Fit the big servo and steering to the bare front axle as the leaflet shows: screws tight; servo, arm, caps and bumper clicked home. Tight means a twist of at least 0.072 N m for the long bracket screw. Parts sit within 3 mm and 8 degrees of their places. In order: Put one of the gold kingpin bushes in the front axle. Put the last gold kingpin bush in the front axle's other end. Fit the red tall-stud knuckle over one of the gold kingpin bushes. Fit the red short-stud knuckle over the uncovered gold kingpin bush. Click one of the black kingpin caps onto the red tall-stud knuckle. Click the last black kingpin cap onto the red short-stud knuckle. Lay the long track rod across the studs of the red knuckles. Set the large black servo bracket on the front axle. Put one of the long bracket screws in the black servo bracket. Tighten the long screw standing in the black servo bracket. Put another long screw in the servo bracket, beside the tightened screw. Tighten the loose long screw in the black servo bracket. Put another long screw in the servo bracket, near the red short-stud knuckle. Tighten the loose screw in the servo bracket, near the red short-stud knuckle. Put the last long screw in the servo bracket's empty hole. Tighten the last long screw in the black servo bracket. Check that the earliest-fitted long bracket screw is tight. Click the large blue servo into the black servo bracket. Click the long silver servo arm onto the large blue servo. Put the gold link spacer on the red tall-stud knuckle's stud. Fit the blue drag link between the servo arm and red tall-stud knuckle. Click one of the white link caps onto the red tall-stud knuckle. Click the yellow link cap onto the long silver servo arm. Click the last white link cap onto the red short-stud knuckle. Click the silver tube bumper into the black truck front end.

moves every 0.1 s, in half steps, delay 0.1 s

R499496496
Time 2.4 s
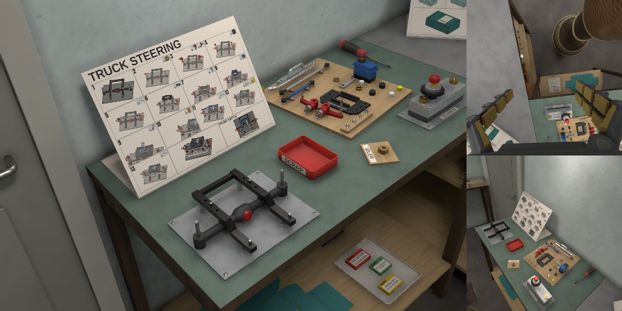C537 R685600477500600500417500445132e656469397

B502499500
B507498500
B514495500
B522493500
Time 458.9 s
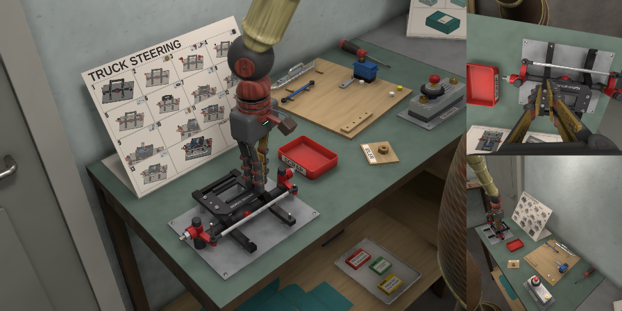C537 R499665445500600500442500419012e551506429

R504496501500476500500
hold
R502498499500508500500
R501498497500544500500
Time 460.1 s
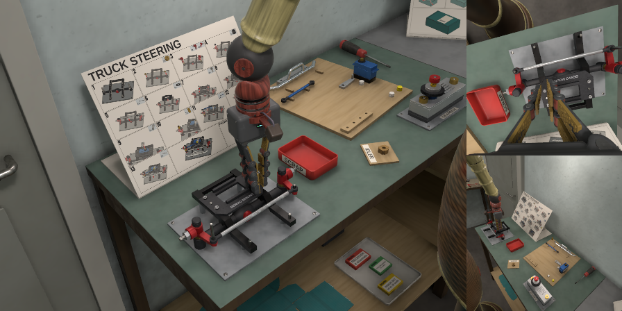C537 R499665445500600500416500446013e551506428

R508498504500400500495
R507496502500436500500
hold
hold
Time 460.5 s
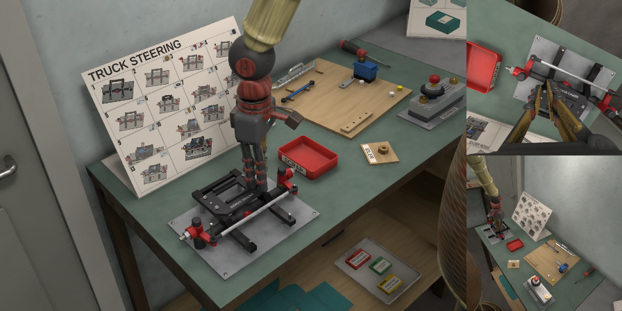C537 R500665446500600500458500409013e551506429

R502496499500508500500
R502496499500544500500
R499496496501582502500
R497496497501602502497
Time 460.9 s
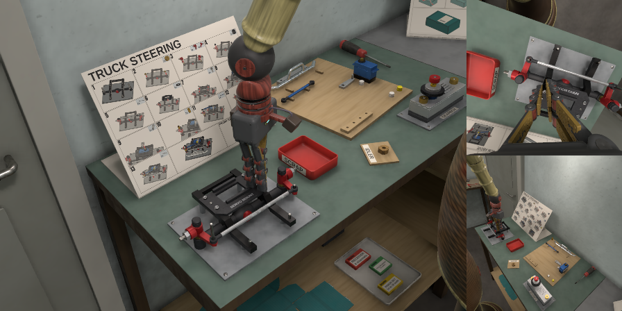C537 R499665445500600500434500425008e551506428

R497496499500600500505
R498496501500566500500
R503496501500520500500
R505496503501462502500
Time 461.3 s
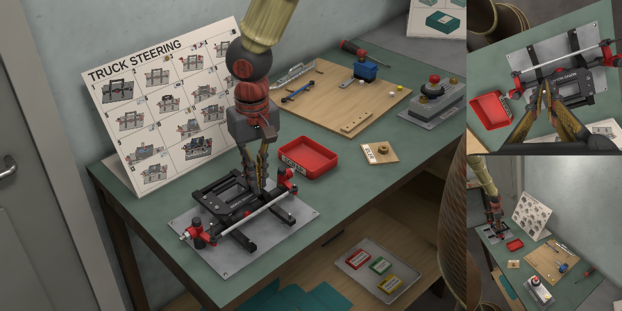C537 R498665444500600500407500464007e551506428

R508496504501416502500
R508496504500394500500
R507496502500400500495
R504498501500436500500
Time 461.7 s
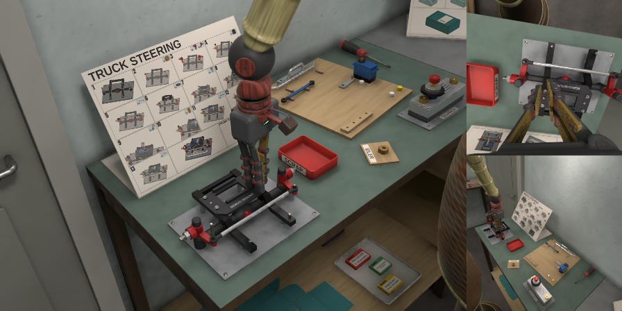C537 R499665446500600500442500418013e551506429

hold
hold
R504496499500510500500
R502496499500544500500
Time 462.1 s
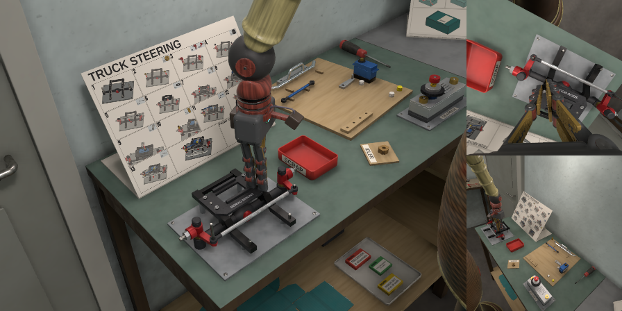C537 R499665445500600500458500409008e551506429

R501496496500582500500
R499496496500602500497
R497496497502600499510
R499496498501564502505
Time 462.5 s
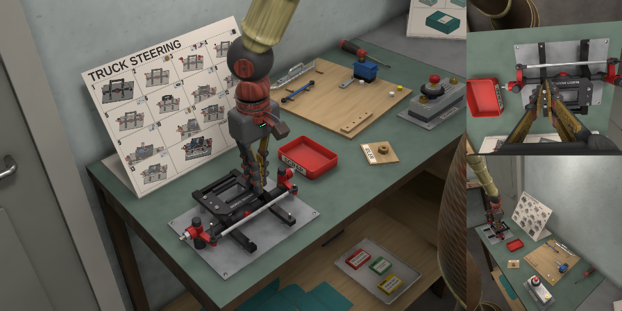C537 R499665445500600500415500447008e551506429

R503496501501518502500
R505496503501462502500
R508496504500416500500
R509496501500396500500
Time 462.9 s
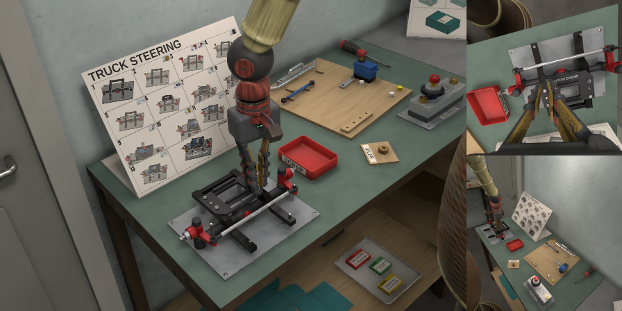C537 R499665445500600500416500446013e551506428

R507496502500400500495
R505496503500436500500
hold
R504496501500498500497
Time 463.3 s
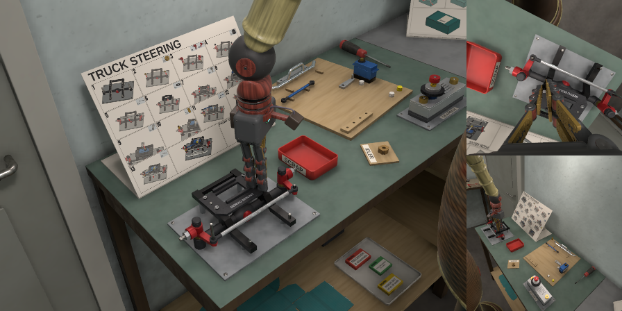C537 R499665445500600500458500409008e551506429

R504496499500508500500
R501496497500544500500
R501496496500582500500
R499496496500602500500
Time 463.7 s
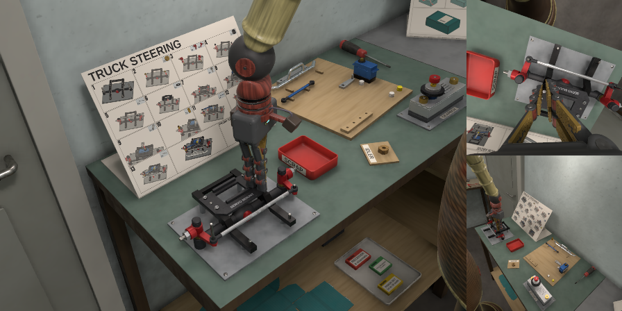C537 R499665445500600500440500420007e551506429

R499496496500600500505
R499496498500564500500
R503496501500518500500
R505496503501462502500
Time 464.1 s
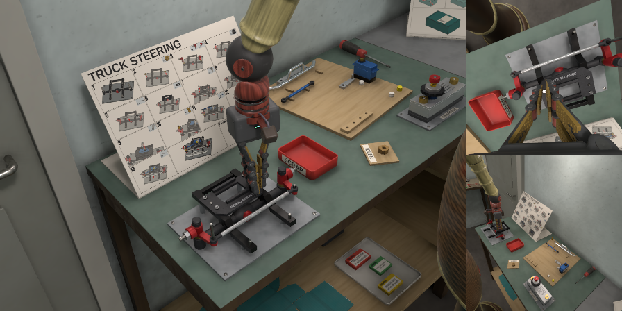C537 R498665444500600500407500464007e551506428

R508496504501416502500
R509496503500394500500
R508496504500398500500
R505496503500436500500
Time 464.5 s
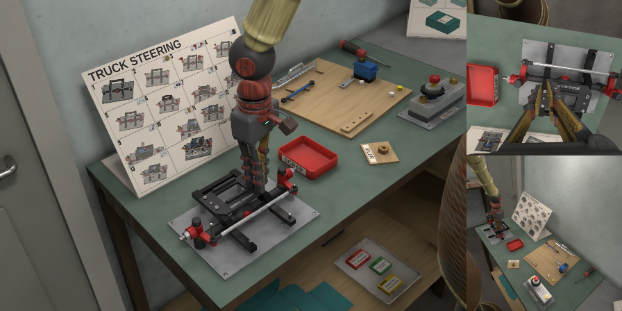C537 R500665445500600500442500418013e551506429

R504496499500476500500
hold
R502496499
R503496501500500500495
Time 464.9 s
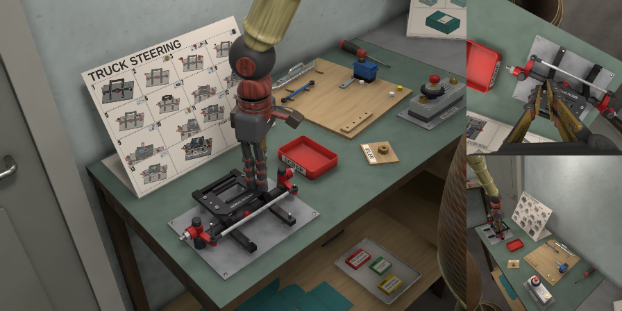C537 R500665445500600500459500409013e552506429

hold
R504498499500502500500
hold
R501496497501508502500
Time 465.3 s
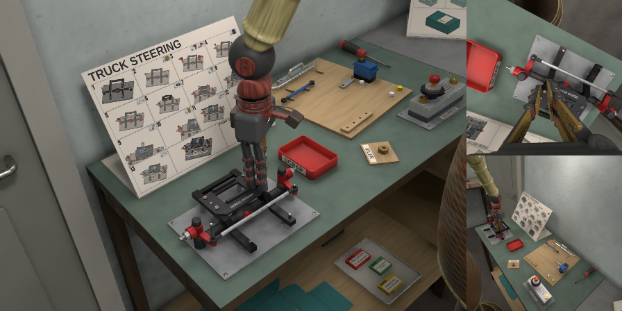C537 R500665446500600500458500409012e551506429

R501496496503544501500
R499496496502582499500
R497494497500602500500
R497494497498600501505
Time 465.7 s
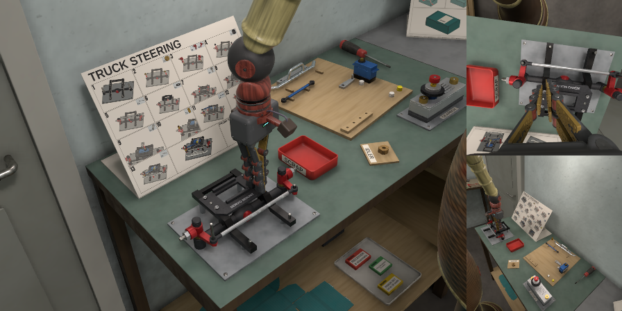C537 R499666445501600500420501440008e551506428

R499494498501564502500
R503494501501518502500
R505494503501460502500
R507496502500416500500
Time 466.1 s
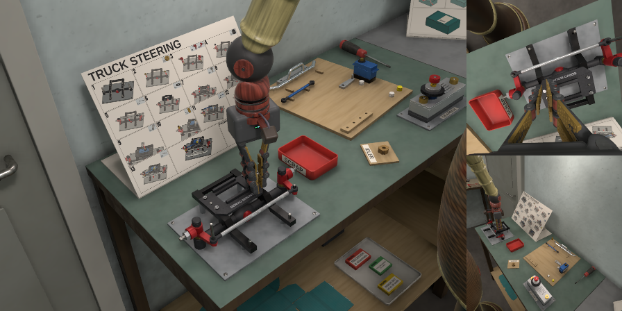C537 R499665445500600500408500460013e551506428

R507498502500396500500
R507498502500400500495
R507496502500436500500
R504496501
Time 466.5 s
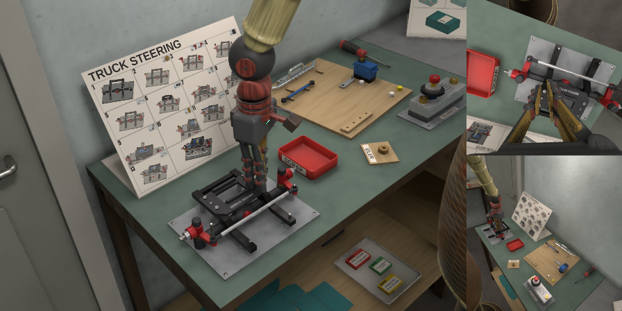C537 R500665445500600500455500411013e551506429

hold
R502496499500508500500
R501496497500544500500
R499496496500582500497
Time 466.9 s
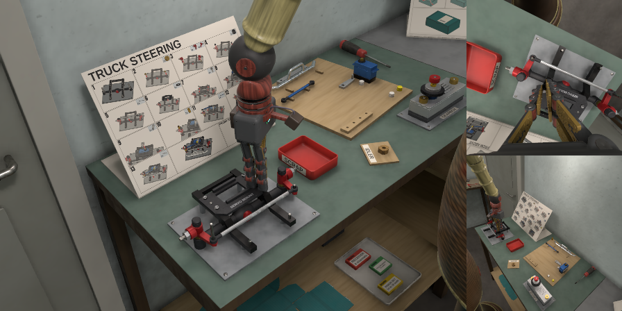C537 R500665445500600500454500411008e551506429

R499496496500602500500
R499496496501600502504
R499496498501566502500
R502496499500518500500
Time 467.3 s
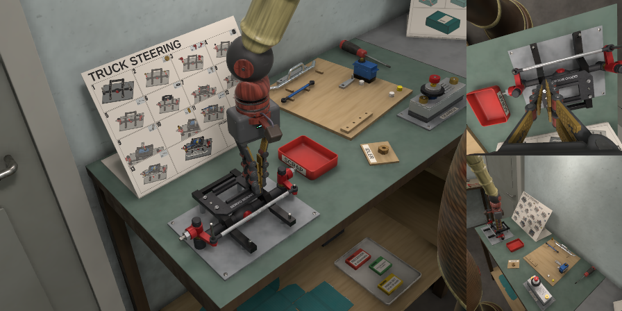C537 R498665445500600500408500461007e551506428

R506496500500460500500
R507496502500416500500
R508496504500396500500
R508496504500400500500
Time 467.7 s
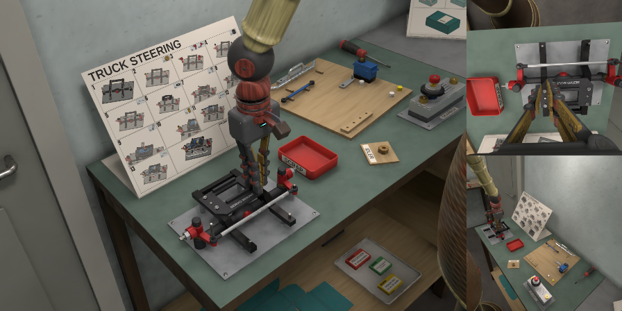C537 R499665445500600500428500431012e551506428

R507498502500436500500
R504498501500476500500
R502496499500496500500
hold
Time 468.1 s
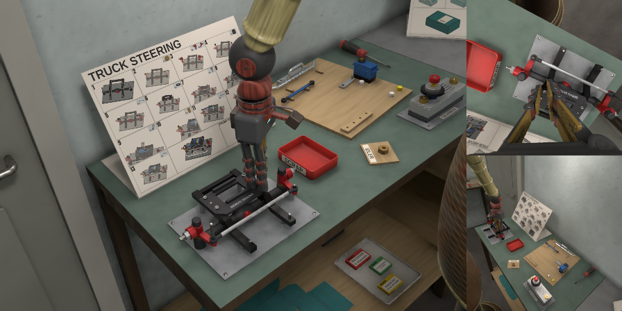C537 R500665446500600500459500409012e551506429

hold
R504498499500506500500
R502498499500510500488
R502498499500508500500
hold
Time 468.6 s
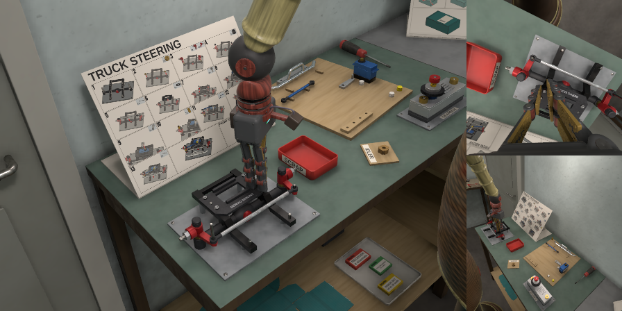C537 R499665445500600500456500410012e551506429

hold
hold
hold
hold
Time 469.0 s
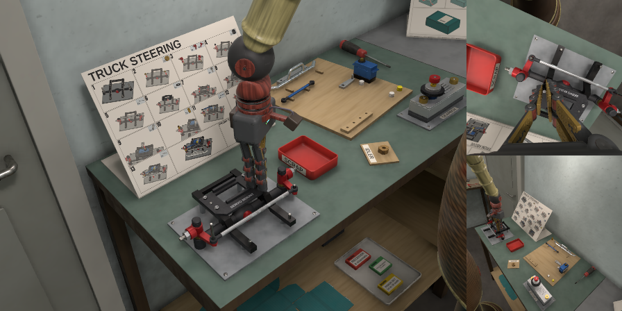C537 R499666445500600500455500411008e551506429

hold
hold
hold
R504496499501512502500
